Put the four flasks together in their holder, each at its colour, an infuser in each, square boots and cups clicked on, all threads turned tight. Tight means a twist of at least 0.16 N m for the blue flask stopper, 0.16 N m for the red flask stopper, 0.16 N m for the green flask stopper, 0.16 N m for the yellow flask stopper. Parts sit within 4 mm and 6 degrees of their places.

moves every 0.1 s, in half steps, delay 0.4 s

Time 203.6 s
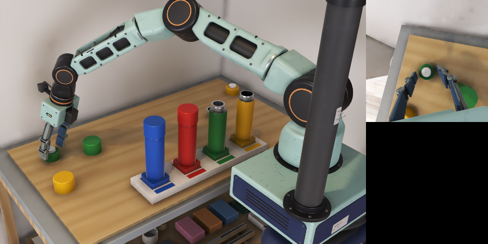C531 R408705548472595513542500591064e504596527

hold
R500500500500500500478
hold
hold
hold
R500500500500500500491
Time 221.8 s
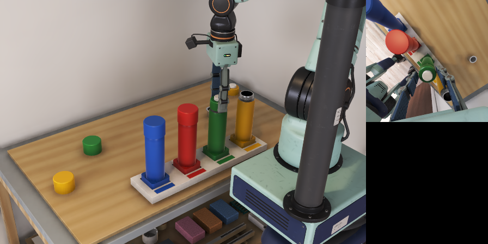C531 R528662550499600499467500594057e597546520

R500502500500436500500
hold
hold
hold
R500500500500518500486e498496499
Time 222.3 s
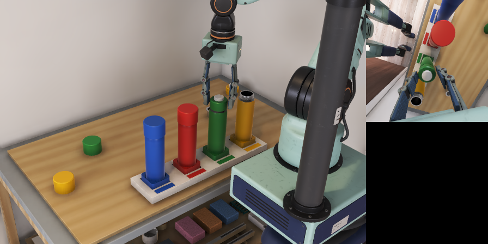C531 R528661550499600500403499523057e607558530

R500500500500540500500
R500500500500570500500
R500500500500596500500
R501500498500608500500e467456466
R500500500500608500494
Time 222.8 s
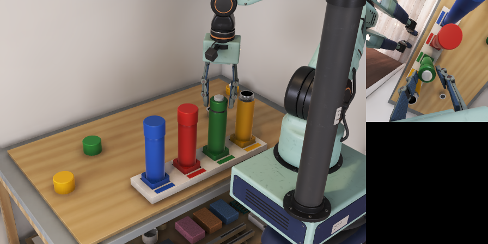C531 R528662550499600500402499518057e607559530

R500500500500610500500
R500500500500608500500
R500500500500608500500e458466465
R500500500498608499500
R500500500498610499500
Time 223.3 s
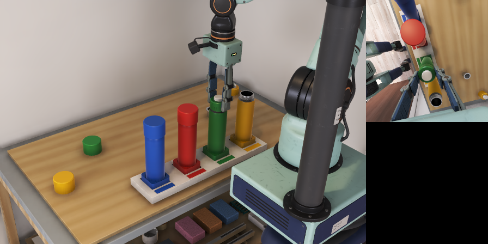C531 R528662550499600500450500587047e600548522

R499500497500608500500
R499500497500608500500e463480473
R500500500500608500500
R499500502498610499500
R500500500500610500500
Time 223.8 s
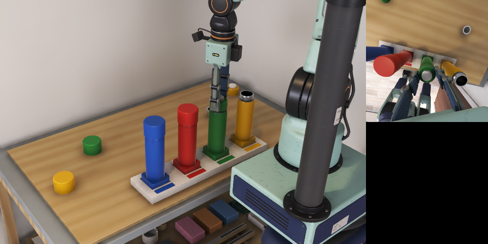C531 R528662550499600499549501587047e587538512

R500500500500608500500e475492480
R500500500500606500500
R500500500500608500500
R500500500500610500500
R500500500500608500500
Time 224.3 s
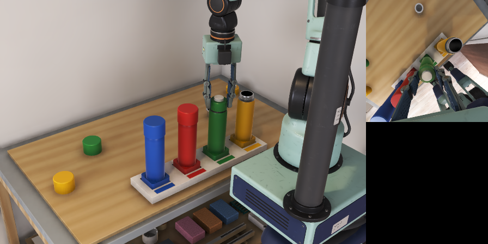C531 R528662550499600499600501502047e576533505

R500500500500610500500e486496492
R500500500500608500500
R502500501500608500500
R500500500500608500500
R500500500501602498500
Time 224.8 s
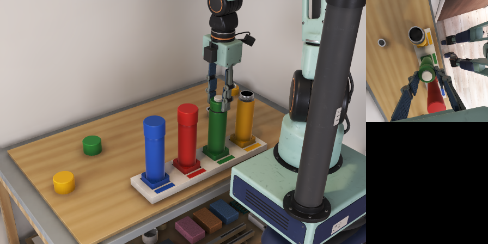C531 R528663550499600499553500415047e570532501

R500500500501564498500
R502500501500522500500
hold
R500500500
R500500500501496498510
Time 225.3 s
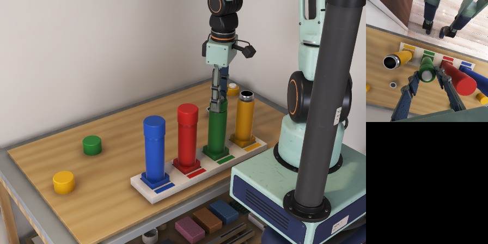C531 R528663550500600500457499410047e566531499

R500500500500482500500
R500500500500462500500
R500500500500432500500e514502508
R498500499500404500500
R500500500500392500500
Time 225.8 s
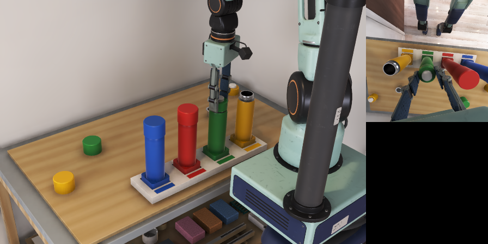C531 R528663550500600500449500414049e566531499

R500500500500390500500
R500500500500392500500e521504512
R500500500500392500500
R502500501500388500500
R500500500500390500500e523506516
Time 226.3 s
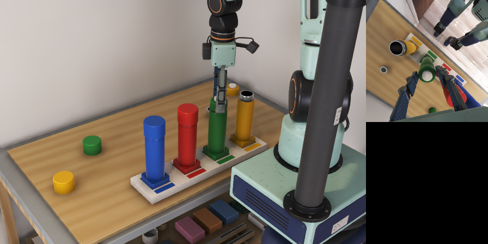C531 R528663550500600500517500401057e569531500

R500500500500390500500
R500500500500392500500
R499500497498392499500e532512521
R501502498498390499500
R501500503500390500500e539518528
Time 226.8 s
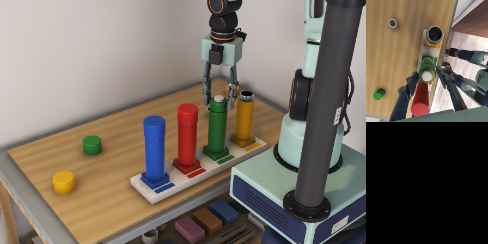C531 R528662550500600500594500465057e574533504

R500500500500390500500
R498500499499392502500
R500500500500390500500e547528535
R500500500500390500500
R500500500500390500500
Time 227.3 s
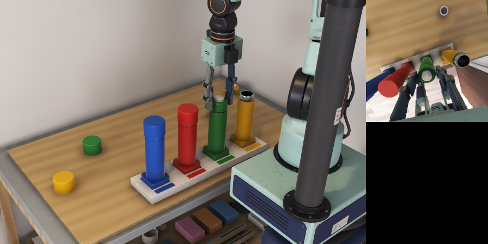C531 R528662550500600500577501564057e583536510

R500500500500390500500
R500500500500390500500e545546538
R500502500500392500500
R500502500500390500500
R500500500500390500500
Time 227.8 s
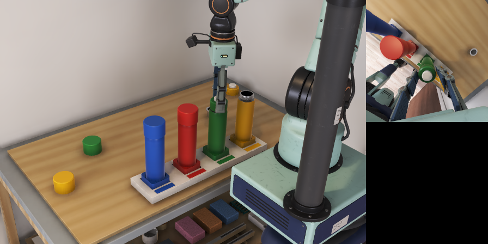C531 R528662550499600500483500599057e595544519

R500500500500398500500e529548534
R500500500500438500500
R498500499500480500500
hold
hold
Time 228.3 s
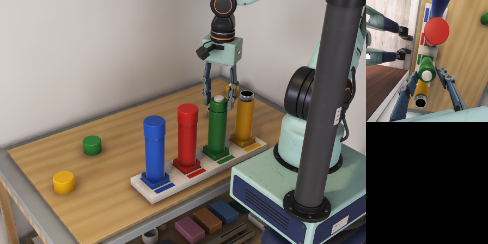C531 R528662550499600500406499535057e606556528

R502500501500518500486
R502500501500540500500
R501502498500570500500
R499502497498594499500e473462475
R500502500498606499500
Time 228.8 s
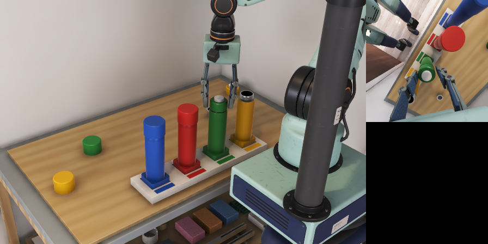C531 R527662550499600500400499507057e608560531

R500502500500610500500
R501502498500608500494e462458466
R500502500498610499500
R500502500498608499500
R501502498499610497500e453466465
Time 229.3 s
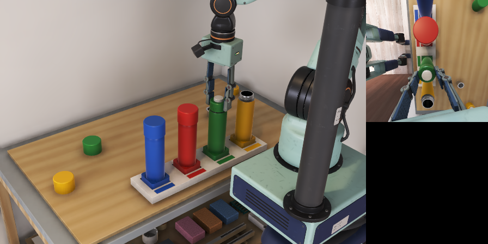C531 R528662550499600499429500570047e602551525

R501502498499608497500
R500502500498610499500
R500502500498610499500e459478475
R500502500498608499500
R500502500498608499500
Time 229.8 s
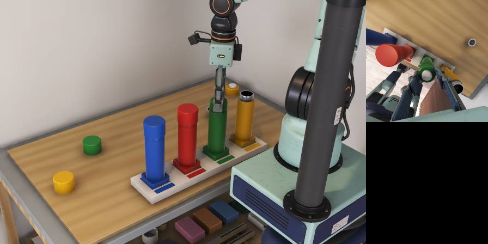C531 R528662550498600500524501597047e591540515

R500502500500610500500e467490480
R500502500500608500500
R500502500500608500500
R500502500500606500500
R500502500500610500500
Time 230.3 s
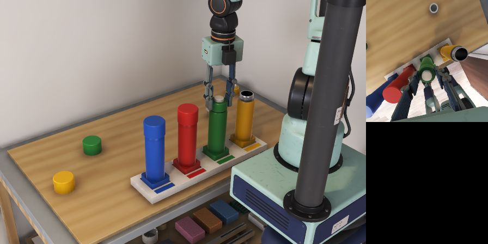C531 R528663550499600499596501528047e579534507

R500502500500610500500e484498492
R500502500500608500500
R500502500500610500500
R500502500500608500500
R500502500500606500500
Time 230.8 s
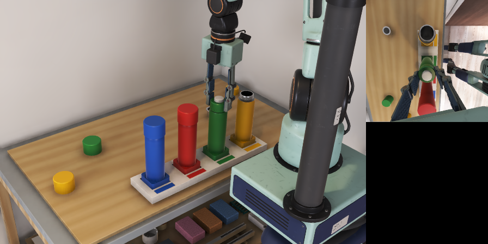C531 R528663550499600500573500432047e571532502

R502502501500604500500
R502502501500568500500
R499502502500526500500
hold
hold
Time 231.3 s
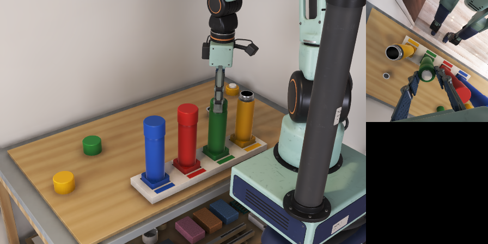C531 R528663550500600500481500402048e567531500

R502502501500504500525
hold
hold
hold
R498498499
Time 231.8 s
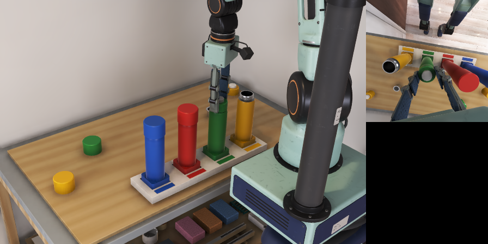C531 R528663550500600499454499411047e566531499

hold
R500490500
R500474500
R489472507500498500500
R467488520e498508522
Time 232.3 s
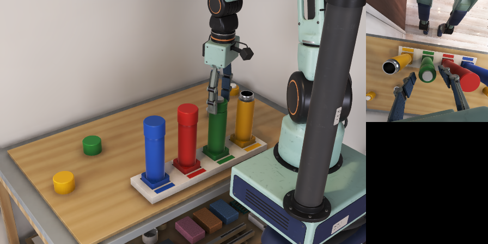C531 R528663550500600499452499412072e566531499

R440508534500488500500
R417520548500472500500
R401526552500458500500
R394530548500452500500
R390534539502446501500
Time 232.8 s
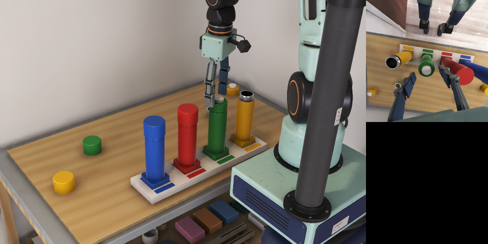C531 R525659552500600500453500412072e566531499

R388536524502442501500e450560568
R387538509501440503500
R387542498501438503500
R389544487502436501500
R388546481502436501500
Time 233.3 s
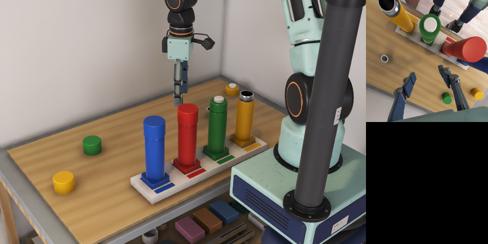C531 R499667564501600499490499400072e554544521

R389548482501440503500
R392552486501444503500e432580520
R393554487501448503500e429588513
R395556488501454503500e426592500
R410550490502464504500e432580489
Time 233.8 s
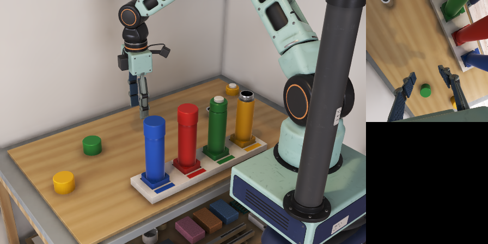C531 R468678563501600499547498412072e536562533

R431540494502478504500e448562485
R462522498502490501500e471540490
R484510500502496501500
hold
hold
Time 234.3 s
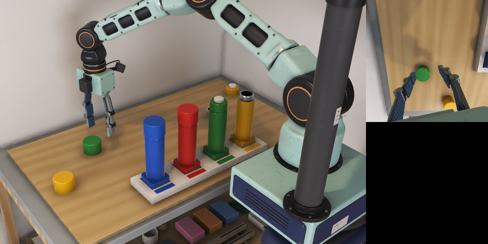C531 R440693560501600499581498442072e516587535

hold
hold
R500512500499500502500
R499528502
R499538502
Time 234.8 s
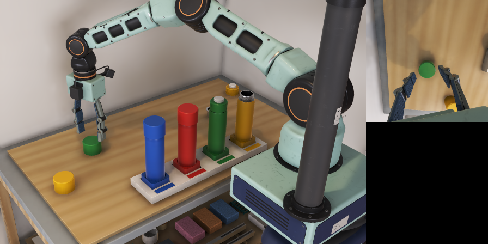C531 R435697559501600500584499446072e512592533

R500540500
R501534498
R500524500
R500512500
hold
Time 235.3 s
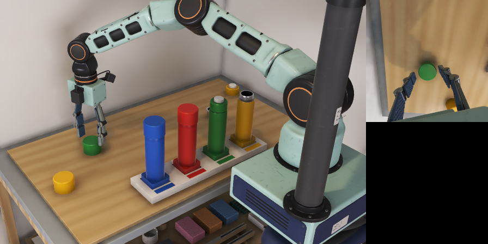C531 R435702560500600499584500446072e511595534

hold
hold
R500500500500500500474
hold
hold
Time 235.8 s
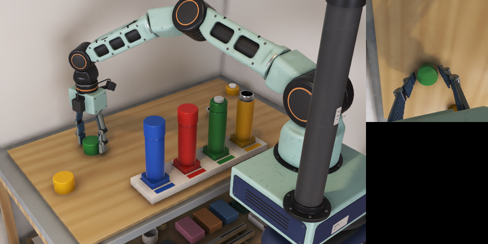C531 R435707559500600499584500446072e510598534

hold
hold
hold
R500488500
R500466500
R512440500
